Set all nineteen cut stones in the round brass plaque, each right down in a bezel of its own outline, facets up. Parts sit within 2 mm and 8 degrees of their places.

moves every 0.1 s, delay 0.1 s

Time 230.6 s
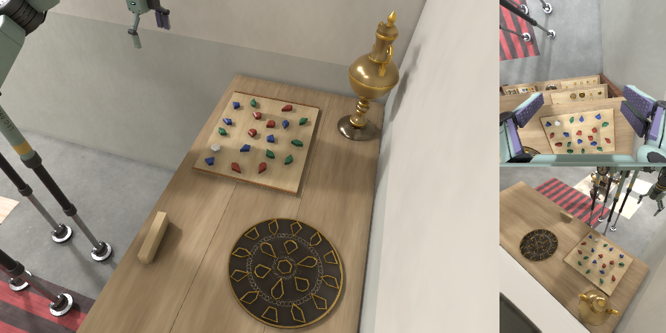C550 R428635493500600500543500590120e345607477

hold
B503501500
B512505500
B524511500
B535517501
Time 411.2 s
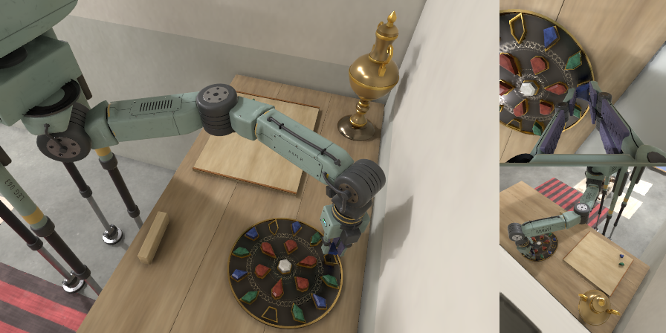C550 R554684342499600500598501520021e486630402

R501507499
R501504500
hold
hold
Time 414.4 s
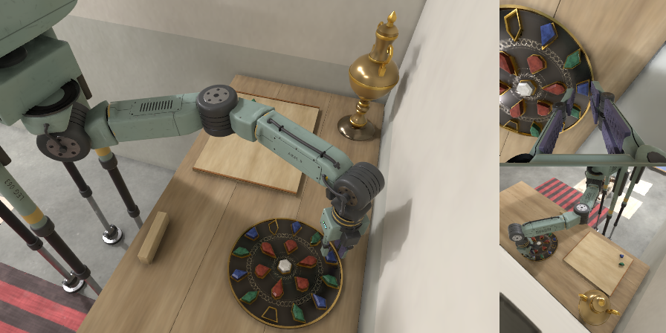C550 R554684343500600500598500520027e486630402

R488488538500498500500e492491540
R484493549500498501500e487494550
R482496556500498501500
R480497561500497501500
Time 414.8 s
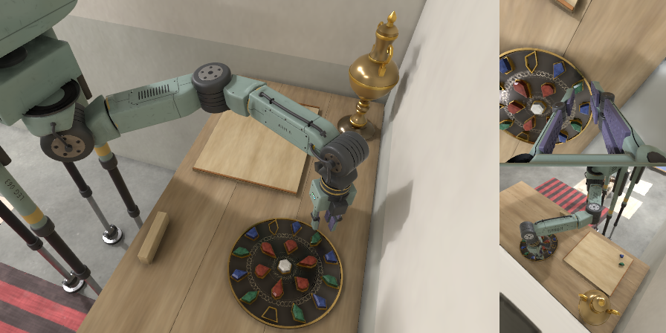C550 R548680361500600500597499523027e482626418

R479498564500497501500
R479500564500498501500e470498552
R479501564500498501500
R480500563500497501500
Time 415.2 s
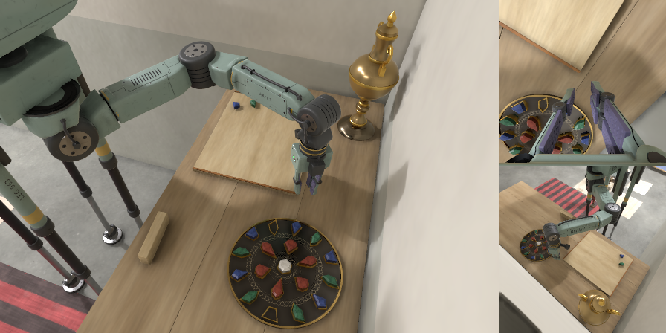C550 R540679387501600500596499526027e471626442

R479500565500497501500e464501541
R479500565500498501500e463500537
R480500563500498501500e462500533
R480500563500497501500e463502529
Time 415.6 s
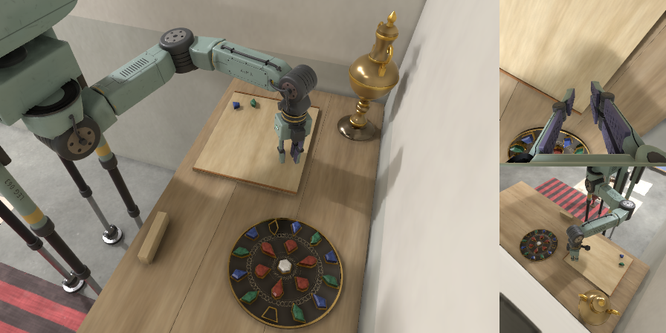C550 R531679415501600500595500530027e456626460

R479500565e463502526
R480500563501498500500e462502523
R480500563501497500500e463502520
R480500562500497501500e467502516
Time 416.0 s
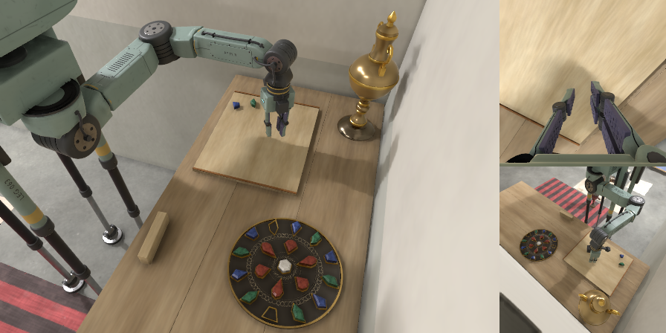C550 R522679442501600500594499534027e439627472

R480501562500498501500e469500513
R480502563501498500500
R480502563501497500500
R482505556
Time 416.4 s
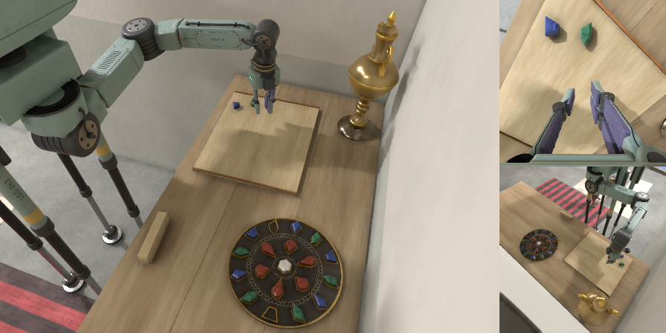C550 R513680469500600500593500537027e425628478

R484508548500498500500e485502505
R488510536e488502503
R492510524501499500500
R496510514
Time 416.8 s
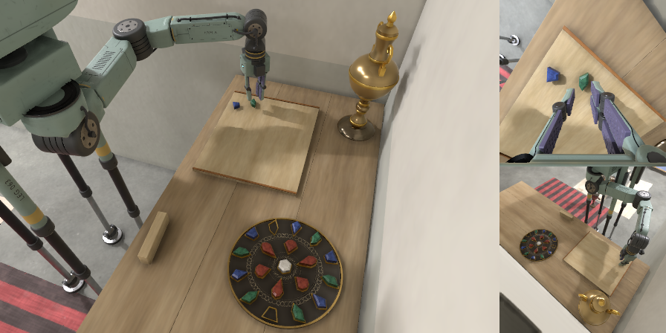C550 R507683487500600499592500539027e418630480

R498508507
R499507503
R500504501
R500502500
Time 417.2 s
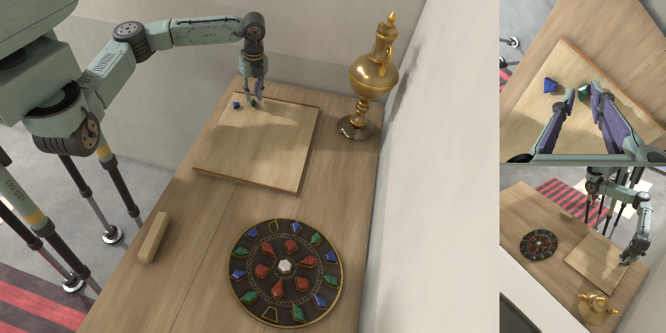C550 R506686490500600500592500539027e417632481

hold
hold
hold
R500503500
R500506499
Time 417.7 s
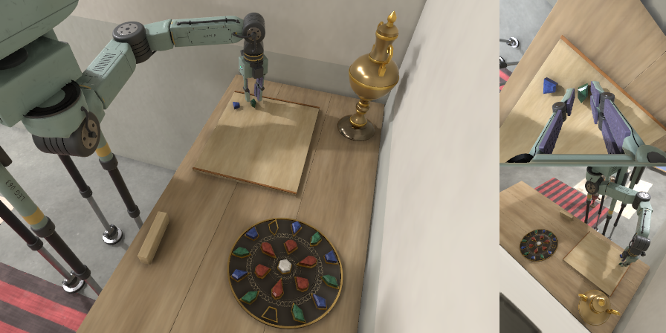C550 R506687490500600500592500539027e417632481

R500508499
R500507500
R500505500
R500503500
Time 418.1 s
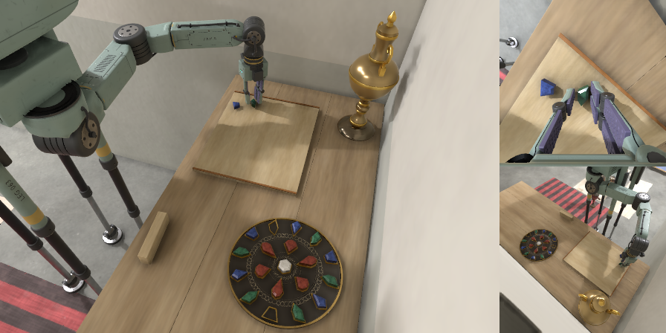C550 R506690490500600500592500539027e416634481

R500502500
hold
R500500500500501500473
hold
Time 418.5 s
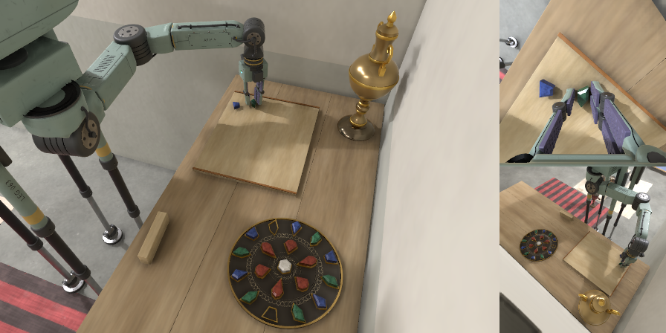C550 R506690490500600500592500539027e416635481

hold
hold
hold
hold
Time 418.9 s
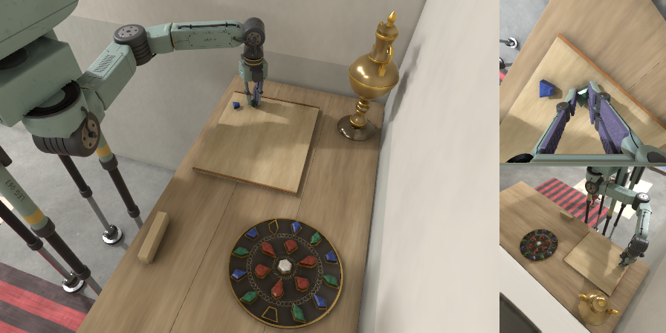C550 R506690490500600500592500539018e416635481

hold
hold
hold
hold
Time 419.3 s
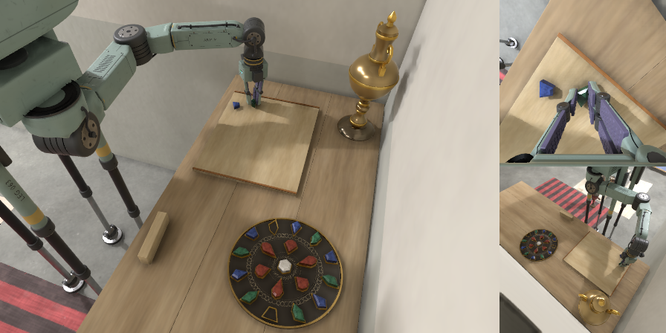C550 R506690490500600500592500539018e416635481

R500496500
R500492500
R500487500
R500484499
R501484493
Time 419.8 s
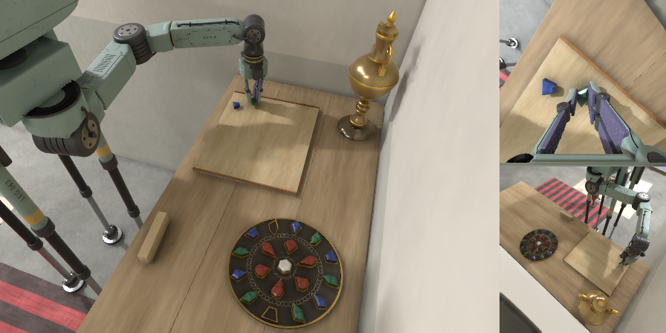C550 R506687490500600500592500539017e416633481

R502487485e501490499
R503489473500501500500e502490499
R504491462500502500500e503494499
R505494450500503500500e507497498
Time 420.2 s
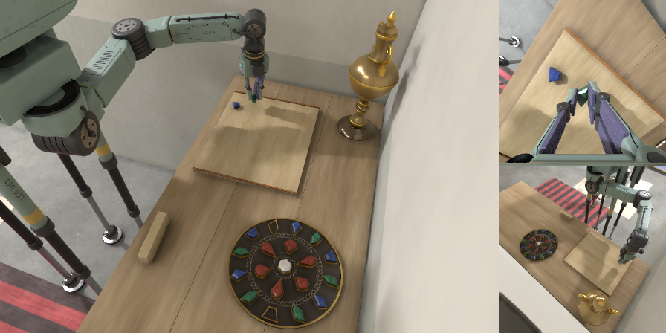C550 R507681484500600500592500538017e417629480

R507497442499503501500e513497496
R507498436499503501500e516497495
R507499435499503500500e519497494
R507499435499503500500e523497492
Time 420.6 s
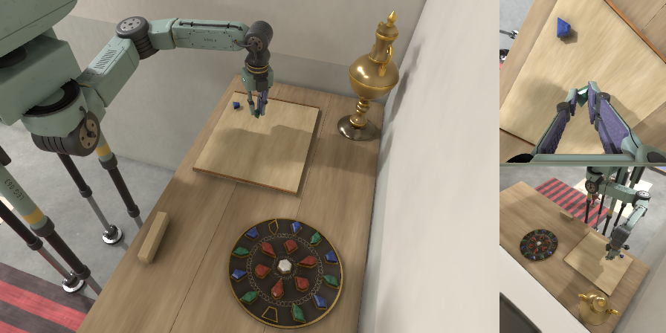C550 R509679460500600500594500534017e422628479

R508500433499503500500e529498489
R507500436500503500500e531499487
R507500435500504500500e534498484
R507500435499503500500e535496481
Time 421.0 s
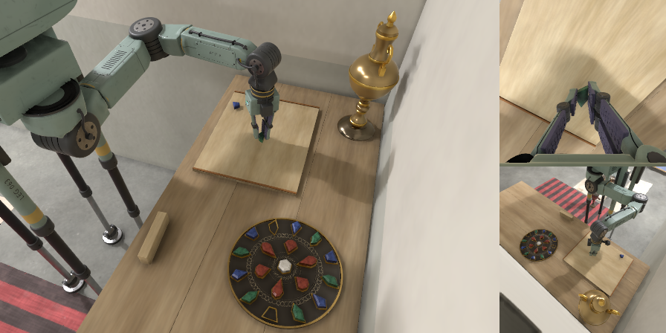C550 R513679432500600501595500530017e433627475

R507501435499503500500e536496478
R507500436500503500500
R507500435500503500500
R507501434499503500500e539499467
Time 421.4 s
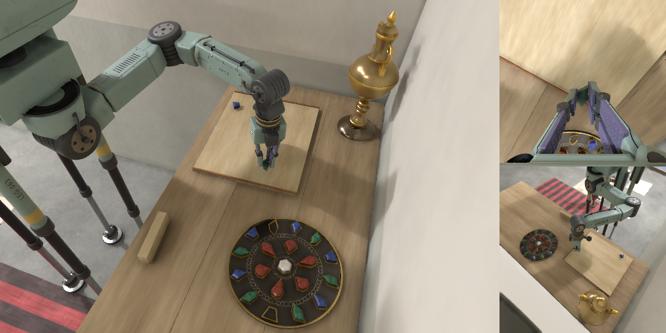C550 R516679405500600501597500526017e449625465

R507503437499503500500e536499465
R507505442499503499500e532499465
R505508450500503499500e526502469
R504510463e519504476
